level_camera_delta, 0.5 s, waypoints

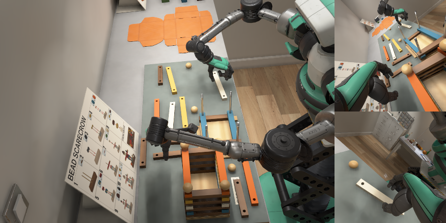R 141 982 1284, 1 100 1, 99 -1 16, 44, tips 15 17 124, 24 76 125, 6 76 125, -10 40 66, -21 39 59. L -92 892 794, -1 100 -2, 9 -2 -100, 44, tips 15 -18 124, 24 -76 126, 7 -76 125, -10 -40 66, -21 -39 60. Base. Camera 1886, -6 67 74, 100 10 0

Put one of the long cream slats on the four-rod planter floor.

R499500501500500500501t500500500i500499500m500500500r500500500l500500500 L557593662502520496499t500499500i500501500m500501500r500500500l501500499 B500500500
